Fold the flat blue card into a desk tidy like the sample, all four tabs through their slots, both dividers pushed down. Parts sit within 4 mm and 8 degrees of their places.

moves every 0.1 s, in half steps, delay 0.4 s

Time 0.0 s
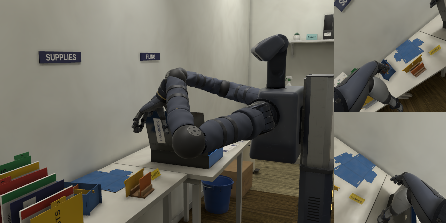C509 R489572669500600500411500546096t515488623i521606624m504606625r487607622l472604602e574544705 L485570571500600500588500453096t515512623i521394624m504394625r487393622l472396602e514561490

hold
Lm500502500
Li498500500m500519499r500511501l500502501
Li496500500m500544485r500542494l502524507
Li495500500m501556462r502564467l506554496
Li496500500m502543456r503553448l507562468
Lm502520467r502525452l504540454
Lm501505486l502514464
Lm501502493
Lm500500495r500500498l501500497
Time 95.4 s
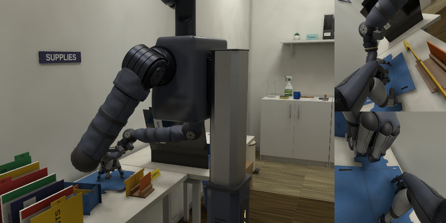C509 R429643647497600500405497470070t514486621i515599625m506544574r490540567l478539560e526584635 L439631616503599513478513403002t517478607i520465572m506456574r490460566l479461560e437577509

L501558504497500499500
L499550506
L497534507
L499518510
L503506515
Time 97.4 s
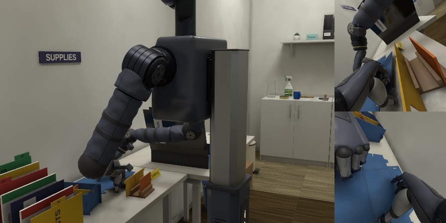C509 R429643647497600500405497470070t514486621i515599625m506544574r490540567l478539560e526584635 L447643616506596527479528406003t517479607i520465572m506456574r490460566l479461560e442581505

L483482511
L482482512
L481482511
L479484512497500499500
L477486513496500501500
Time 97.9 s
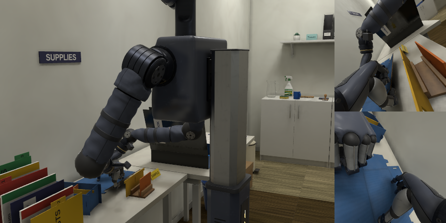C509 R429643647497600500405497470070t514486621i515599625m506544574r490540567l478539560e526584635 L446638617507594534480534408003t517479607i520465572m506456574r490460566l479461560e440580504

L476490514494500502500
L476492514
L476492514496500501500
L477494513493502500500
L476498511
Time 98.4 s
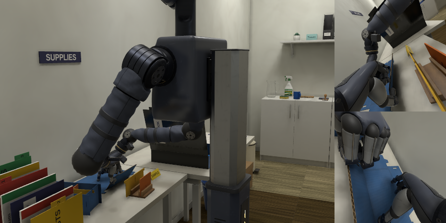C509 R429643647497600500405497470070t514486621i515599625m506544574r490540567l478539560e526584635 L442633619507594533480534408003t518479607i520465572m506456574r490460566l479461560e438578506

L478500510
L479500509
L482500509
L487502506500500500500
hold
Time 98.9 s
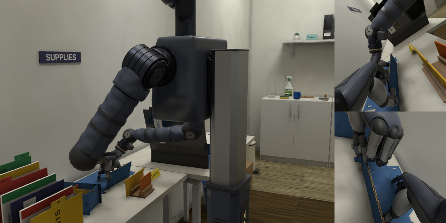C509 R429643647497600500405497470070t514486621i515599625m506544574r490540567l478539560e526584635 L436630622507596529479529407003t518479607i520465572m506456574r490460566l479461560e435576510

hold
hold
hold
hold
hold
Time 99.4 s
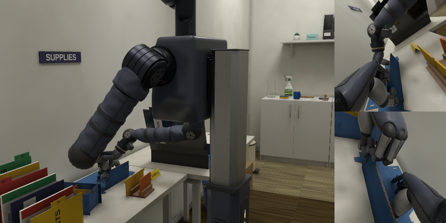C509 R429643647497600500405497470070t514486621i515599625m506544574r490540567l478539560e526584635 L433630623506596529479529407003t518479607i520465572m506456574r490460566l479461560e434575511

hold
Ri501492501
hold
Ri501492502
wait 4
Ri501493501
hold
Ri501494501
hold
Ri501493502
Ri501492502
hold
hold
L512508497
L528514488502500499500
Ri500493501 L541524482504500499500
R508530497 L545534477
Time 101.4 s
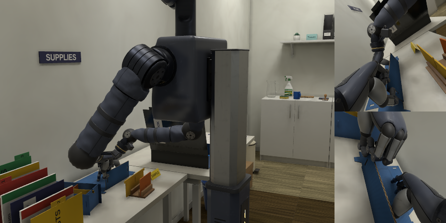C509 R429643647497600500404497471070t514486621i516599626m506544574r490540567l478539560e526584635 L433630623506596529479529407003t518478607i520465572m506456574r490460566l479461560e434575511

R507516503498496497500 L532534476497500499500
R506500513499492498500 L516530477493500500500
R508490526499492498500i501491502 L498520475488500501500
R512484536500494500500 L483512471485502503500
R518486545t498498501i500502500 L465504473483502504500
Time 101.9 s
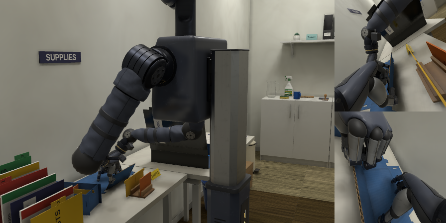C509 R429643647497600500404498471070t514486621i515599625m506544574r490540567l478539560e526584635 L442634619506595531479531407002t517478607i520465572m506456574r490460566l479461560e438579506

R522494550t497497501i500511498 L451500477483500504500
R520506544t497497500i499513497 L436496480479500504500
R514516532 L429496480477500506500
R507522517 L433498482479500504500
R502522503i500502499 L447504485483500504500
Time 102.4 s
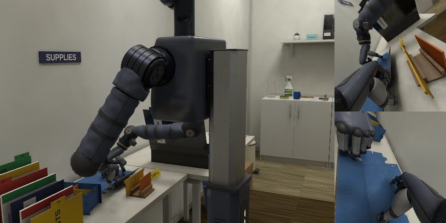C509 R431640655498600499406498465062t518491623i516592627m506544574r490540567l478539560e527581641 L440639611505598520478521405002t517478607i520465572m506456574r490460566l479461560e437578503

R502524499 L459514496489500502500
R504530499 L466526506
R507530500t499503501 L468532514
Ri500504499 L474530515
Rt499505502 L485520510
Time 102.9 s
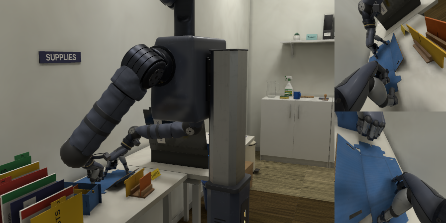C509 R434643662498600499406498465073t516486622i515604624m506544574r490540567l478539560e527580643 L422639606501600502478502402002t517478607i520465572m506456574r490460566l479461560e429572507

Ri500505498
R507530500t498506502
R507530500
hold
Rt498506502
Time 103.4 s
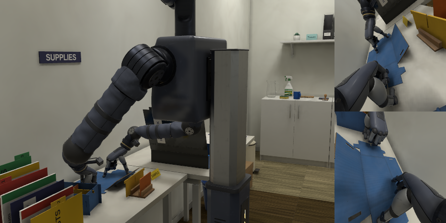C509 R434643662498600500406498465074t516485622i515604624m506544574r490540567l478539560e527580643 L416645607500600500478500402002t517478607i520465572m506456574r490460566l479461560e429572513

Rt498507502 L499502506
Ri501501500 L497502507
Ri501500500 L497502507
Rt498508502
Rt497508502
Ri500499500
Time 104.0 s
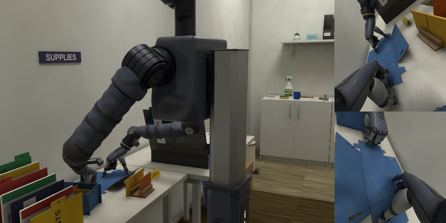C509 R434643662499600500406499465075t516486622i515607623m506544574r490540567l478539560e526580643 L416645607500600500478500402002t517478607i520465572m506456574r490460566l479461560e429572513

Rt497509502
Ri500498500
Rt497510502i501496501
Ri501494502
Rt496511503i500492503
Rt496510502i500489504
Rt496508501i500487504
Rt496508501i501486504
Rt496508501i501485504
Rt495507501
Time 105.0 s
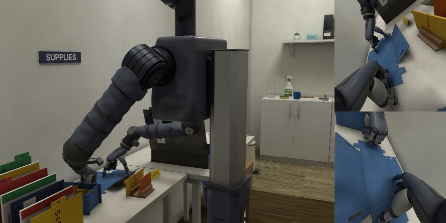C509 R434643662499600500406500466075t516486622i516607622m506544574r490540567l478539560e526580643 L416645608500600500478500402002t517478607i520465572m506456574r490460566l479461560e429572514

hold
Rt495508501
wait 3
Rt495509502
hold
Rt494509502
L498508504
